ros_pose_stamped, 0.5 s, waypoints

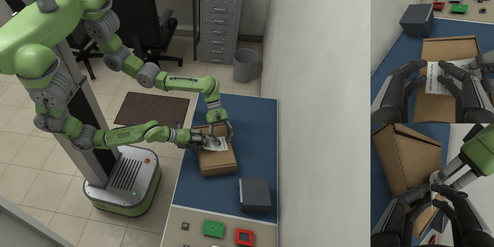R 588 -52 95, 80 33 -51, 48 15 86, 0, tips 18 -9 145, 18 4 145, -18 5 145, -18 -7 145. L 669 -23 94, 39 -59 -71, -90 -40 -17, 22, tips 18 19 147, 18 -19 147, -18 -19 147, -18 19 146. Base. Camera 724 -715 1091, -19 59 -79, 97 26 -5
right_pose: {position: {x: 0.5883, y: -0.0517, z: 0.0951}, orientation: {x: 0.500, y: 0.709, z: 0.419, w: 0.267}}
right_gripper: {position: 0.0000}
right_thumb: {thumb_x: 0.0184, thumb_y: -0.0093, thumb_z: 0.1451}
right_index: {index_x: 0.0184, index_y: 0.0037, index_z: 0.1446}
right_middle: {middle_x: -0.0184, middle_y: 0.0052, middle_z: 0.1448}
right_ring: {ring_x: -0.0184, ring_y: -0.0070, ring_z: 0.1453}
left_pose: {position: {x: 0.6688, y: -0.0234, z: 0.0942}, orientation: {x: 0.757, y: -0.531, z: 0.355, w: 0.139}}
left_gripper: {position: 0.0217}
left_thumb: {thumb_x: 0.0183, thumb_y: 0.0189, thumb_z: 0.1468}
left_index: {index_x: 0.0184, index_y: -0.0188, index_z: 0.1468}
left_middle: {middle_x: -0.0184, middle_y: -0.0189, middle_z: 0.1466}
left_ring: {ring_x: -0.0184, ring_y: 0.0186, ring_z: 0.1463}
base: {forward: 0.0000, left: 0.0000, turn_left: 0.000}

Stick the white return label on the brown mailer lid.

right_pose: {position: {x: 0.5875, y: -0.0518, z: 0.0946}, orientation: {x: 0.500, y: 0.709, z: 0.419, w: 0.267}}
right_gripper: {position: 0.0002}
right_thumb: {thumb_x: 0.0184, thumb_y: -0.0026, thumb_z: 0.1426}
right_index: {index_x: 0.0174, index_y: -0.0040, index_z: 0.1411}
right_middle: {middle_x: -0.0194, middle_y: -0.0063, middle_z: 0.1393}
right_ring: {ring_x: -0.0194, ring_y: 0.0067, ring_z: 0.1387}
left_pose: {position: {x: 0.6695, y: -0.0279, z: 0.0754}, orientation: {x: 0.757, y: -0.530, z: 0.355, w: 0.138}}
left_gripper: {position: 0.0218}
left_thumb: {thumb_x: 0.0183, thumb_y: 0.0190, thumb_z: 0.1468}
left_index: {index_x: 0.0184, index_y: -0.0190, index_z: 0.1470}
left_middle: {middle_x: -0.0184, middle_y: -0.0192, middle_z: 0.1470}
left_ring: {ring_x: -0.0184, ring_y: 0.0206, ring_z: 0.1473}
base: {forward: 0.0001, left: 0.0000, turn_left: 0.000}
